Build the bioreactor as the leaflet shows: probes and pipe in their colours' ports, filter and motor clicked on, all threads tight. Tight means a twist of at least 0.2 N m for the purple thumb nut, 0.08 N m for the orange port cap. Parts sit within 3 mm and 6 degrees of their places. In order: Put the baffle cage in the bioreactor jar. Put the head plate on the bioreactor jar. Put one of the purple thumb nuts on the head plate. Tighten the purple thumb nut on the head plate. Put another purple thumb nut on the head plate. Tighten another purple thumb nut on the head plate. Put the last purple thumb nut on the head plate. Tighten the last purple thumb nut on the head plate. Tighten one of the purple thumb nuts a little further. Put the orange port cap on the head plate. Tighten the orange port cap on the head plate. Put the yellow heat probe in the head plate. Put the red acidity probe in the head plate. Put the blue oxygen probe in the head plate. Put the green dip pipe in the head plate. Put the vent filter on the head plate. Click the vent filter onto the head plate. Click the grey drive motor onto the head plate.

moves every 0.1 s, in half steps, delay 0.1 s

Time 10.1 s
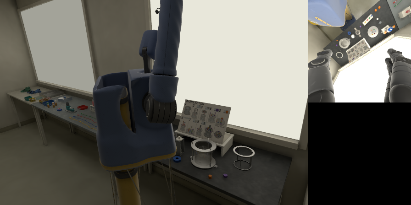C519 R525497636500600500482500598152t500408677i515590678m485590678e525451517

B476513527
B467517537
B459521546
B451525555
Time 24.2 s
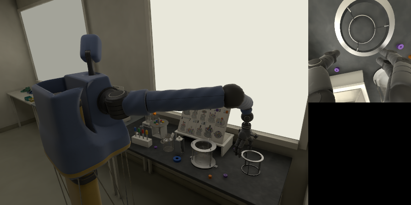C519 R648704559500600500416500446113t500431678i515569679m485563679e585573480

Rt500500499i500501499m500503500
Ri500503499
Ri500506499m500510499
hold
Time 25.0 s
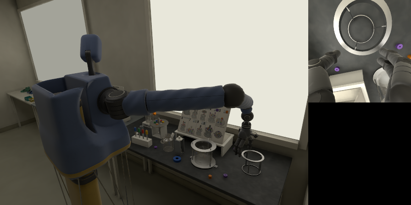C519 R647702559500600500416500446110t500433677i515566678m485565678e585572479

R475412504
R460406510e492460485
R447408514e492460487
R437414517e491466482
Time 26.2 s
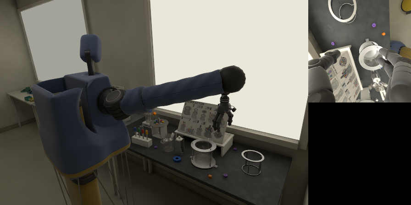C519 R609656568501600500416501446110t500433677i515565678m485566678e578547466

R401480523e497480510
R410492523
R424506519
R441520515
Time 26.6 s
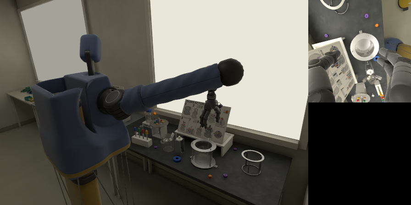C519 R589651573501600500416501446110t500433677i515565678m485566678e577541468

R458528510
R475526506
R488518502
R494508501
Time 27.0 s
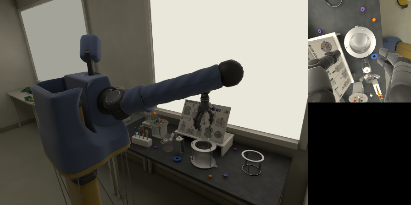C519 R580657575500600500416500446110t500433677i515565678m485566678e578543471

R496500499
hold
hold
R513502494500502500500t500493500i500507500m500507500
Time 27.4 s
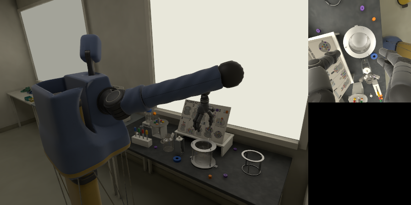C519 R580658575500600500416500446110t500433677i515565678m485566678e579544471

R535506485t500484500i500516500m500516500
R556512476t500480500i500523500m500523500e499512480
R572516468500502500500t500486501e498512475
R584520464e500520476
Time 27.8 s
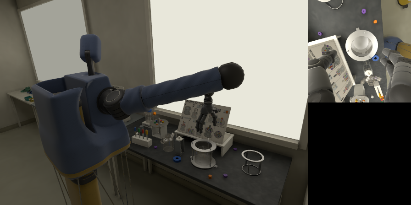C519 R587660572500600500416500446139t500419677i515580678m485581678e579546468

R589522461500502498500t500495500e501524482
R591524461500502498500e502522488
R591526461500504498500e502520488
R593526460
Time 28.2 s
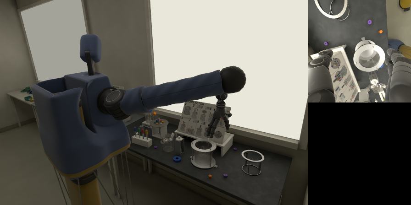C519 R607666564499600500415499447152t500410677i515589678m485590678e578549464

R591528459
R589528463501502496500
R589532463501504496500
R589534463e511518524
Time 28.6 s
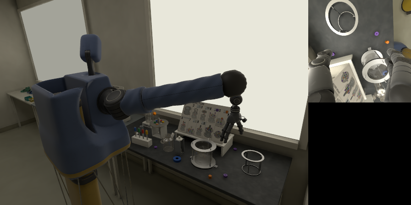C519 R630673555499600501414499449152t500408677i515589678m485590678e580555464

R587536463498502498500e512520530
R577536469e513542522
R565538471501502496500e515548522
R550538475501504496500
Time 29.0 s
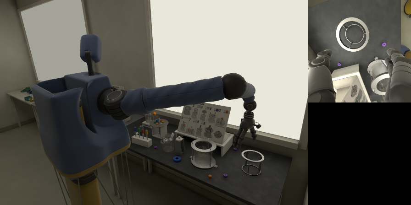C519 R648682548499600500413499451152t500408677i515589678m485590678e582561469

R537536483
R521532493
R509526497e508532515
R502512500
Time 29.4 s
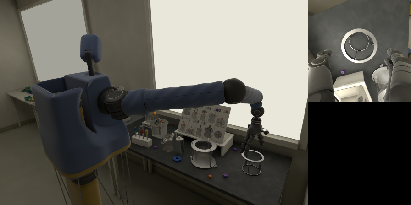C519 R656690544500600500412500452152t500408677i515589678m485590678e583564471

hold
hold
R494494499500500500500
R496498499
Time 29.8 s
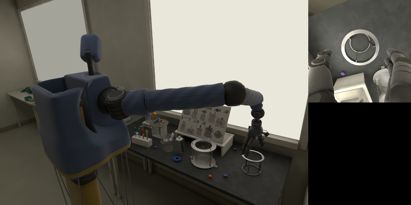C519 R657692544500600500412500452152t500408677i515589678m485590678e583567471

R498514502
R498532502
R496542499
R496542497e506540513
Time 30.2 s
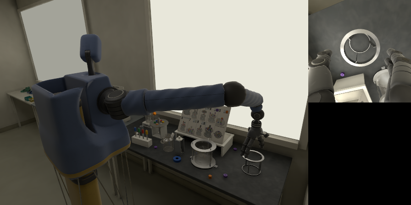C519 R657695545500600500412500452152t500408677i515589678m485590678e584568472

R496532497e505540509
R496522497e503534505
R496508501
hold
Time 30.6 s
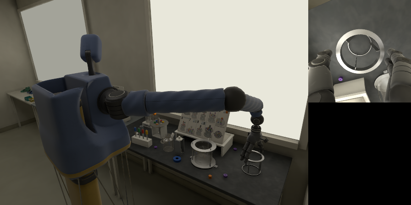C519 R657703544500600500412500452152t500408677i515589678m485590678e584575472

hold
hold
Rt500504500i500496500m500495500
Rt500512500i500488500m500487500
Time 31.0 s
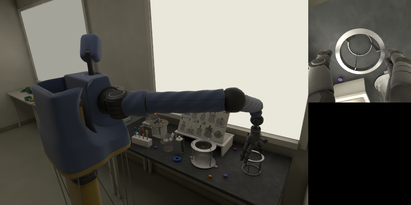C519 R656704545500600500412500452152t500409677i515589678m485590678e584575472

Ri500488500
Rt500510500i500489500m500489500
Rt500507499i500494500m500499500
Rt500501500i500501500m500499500
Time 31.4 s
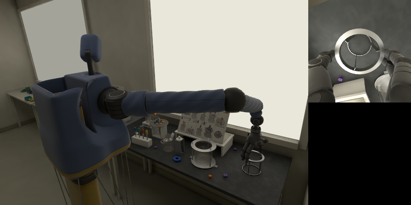C519 R656704544500600500412500452133t500421677i515576678m485576678e584575472

Rt500503502i500495501m500494501
Rt500511504i500488502m500486502
Rt500518505i500482503m500483503
Ri500485503
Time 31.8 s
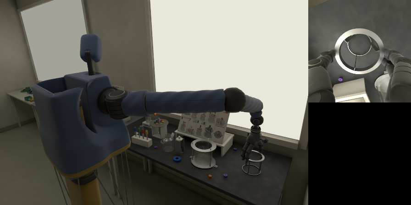C519 R656704544500600500412500452130t500421678i515574679m485574679e584575472

Rt500522502i500482501m500482501
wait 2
Rm500484502
R496492499
R496474499
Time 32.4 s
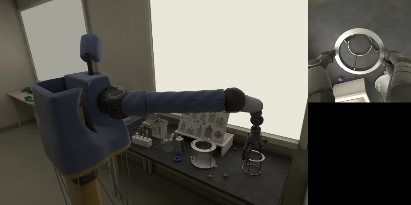C519 R657704544500600500412500452129t500421677i515573678m485573678e584575472

R494452501
R481428507
R466412513500498500500
R448406520
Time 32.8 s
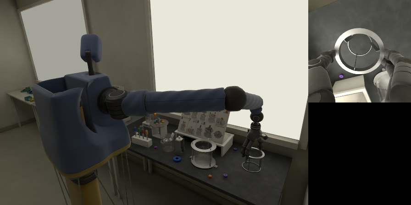C519 R655696545500600500412501452130t500421677i515573678m485573678e583572469

R431410526e492464485
R422418533500498502500
R416424536500496502500
R411432537
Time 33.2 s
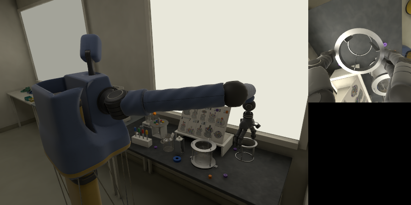C519 R642677550501600501413501451130t500421677i515573678m485573678e581564463

R407438537498496502500e496474501
R405442538e495456509
R403444542500498502500e492442513
R401450542e492444513
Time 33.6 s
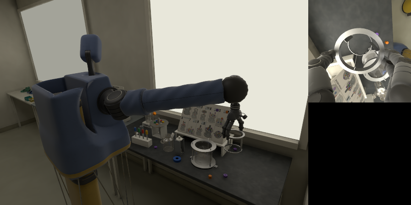C519 R623664558502600500414501449130t500421677i515573678m485573678e579557460

R399454541500496502500e494460511
R399460541e499476518
R399470541499498504500e501484518
R403478540499498504500e500472528
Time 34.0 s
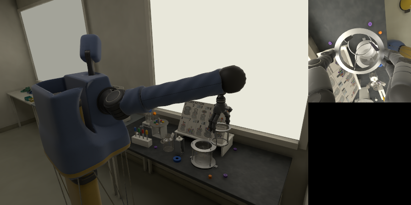C519 R602655566502600500415502447130t500421677i515573678m485573678e577547463

R412488535500496502500e497464530
R426502531e500474528
R442516524
R464522513
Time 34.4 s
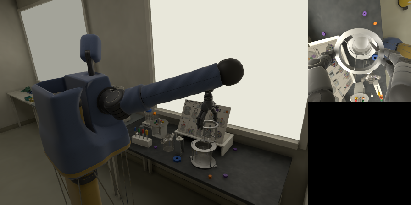C519 R584653573501600500416501445130t500421677i515573678m485573678e577540469

R481524505
R492514501
R496500501
R496494501
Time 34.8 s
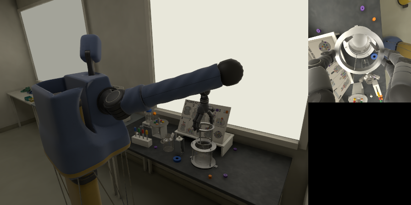C519 R580659575501600500416500445130t500421677i515573678m485573678e578542471

hold
R496496501
R496504501502498498500
R494512501
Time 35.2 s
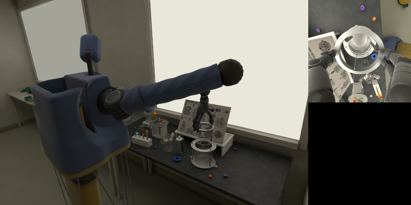C519 R579659575501600500416501445130t500421677i515573678m485573678e578543471

R492526499502500498500
R492540501e506518499
R494550501
R496556501
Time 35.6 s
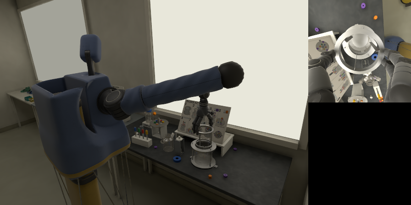C519 R578666575501600502417502445130t500421677i515573678m485573678e579546472

R498560500
R498558500
R496556499e509530507
R494556499e510542503
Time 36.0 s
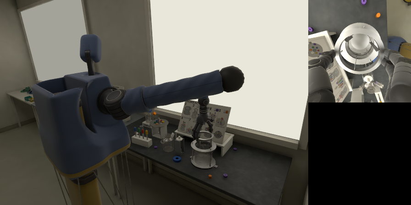C519 R579678576501600501417502445130t500421677i515573678m485573678e581551474

R496548499e510558500
R496542497
R498528498
R496516499
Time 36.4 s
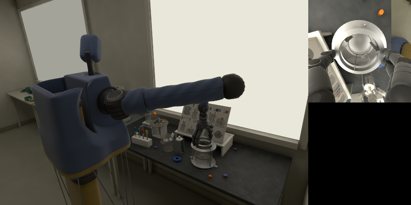C519 R578690575501600501417502445130t500421677i515573678m485573678e583560475

R496504501
R496498501
hold
hold
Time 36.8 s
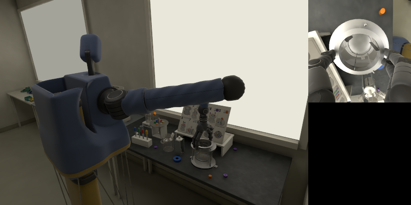C519 R578693575501600502417502445130t500421677i515573678m485573678e584562476

R498496500500500500500
hold
hold
hold
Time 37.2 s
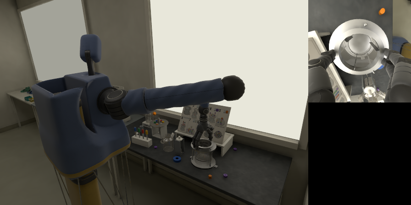C519 R578693575500600501417501445130t500421677i515573678m485573678e584562476

Rt500513502i500489502m500490501
Rt500502500i500498500m500498500
Rt500499500i500501500m500501500
Rt500498500i500503500m500503500
Rt500497500i500504500m500504500
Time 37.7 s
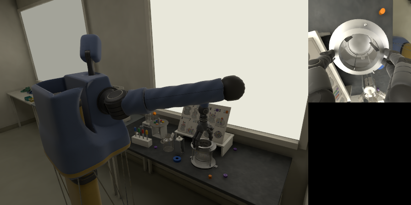C519 R578693575501600501417501445133t500419677i515575678m485574678e584562476

Rt500495500i500507500m500507500
Rt500494500i500509500m500510500
Rt500496500
Rt500499500
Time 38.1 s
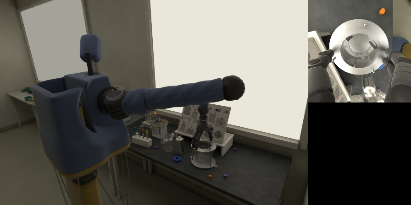C519 R578693575501600502417501445148t500413677i515584678m485583678e584562476

hold
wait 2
R496494501
R496486501500500498500
R496474501
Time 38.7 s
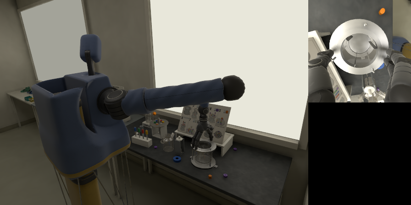C519 R578692575501600502417502445151t500413677i515586678m485586678e584562476

R496464499
R498460500
R498464500
R498474502
